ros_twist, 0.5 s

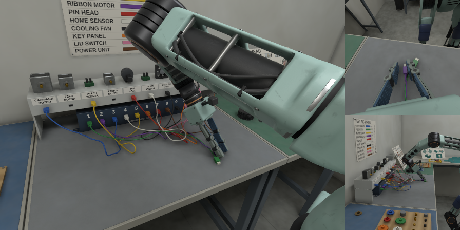R 396 -248 826, -63 -18 -76, -27 96 0, 26. Base. Camera 86 258 1263, 66 -58 -49, -63 -77 6

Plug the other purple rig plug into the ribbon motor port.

twist: {linear: {x: 0.025, y: 0.001, z: 0.000}, angular: {x: 0.00, y: 0.00, z: 0.00}}
gripper: {position: 0.026}
cmd_vel: {linear: {x: 0.000, y: 0.000}, angular: {z: 0.000}}
